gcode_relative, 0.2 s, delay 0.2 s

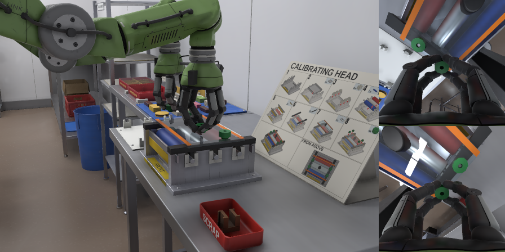R 456 -124 136, 0 0 -100, 60 -80 0, 3, tips 19 -9 146, 18 10 145, -18 9 146, -18 -8 145. L 457 95 139, 0 0 -100, -80 -60 0, 1, tips 19 8 145, 18 -9 145, -18 -9 145, -18 8 146. Base. Camera 98 -925 381, 36 89 -27, 93 -38 0

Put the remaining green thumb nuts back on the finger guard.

T1 G91 G1 X-1.0 Y0.4 Z-0.9 A0.0 B0.0 C0.0 S0.3
T1 M100 (thumb) 0.0 1.0 0.0
T1 M100 (index) 0.0 -1.2 0.9
T2 G91 G1 X-0.2 Y-0.3 Z-1.6 A0.0 B0.0 C0.0 S0.0
T2 M100 (thumb) 0.9 -5.5 -2.2
T2 M100 (index) 0.0 7.7 -2.9
T2 M100 (middle) 0.0 7.5 -3.1
T2 M100 (ring) 0.0 -7.4 -2.9
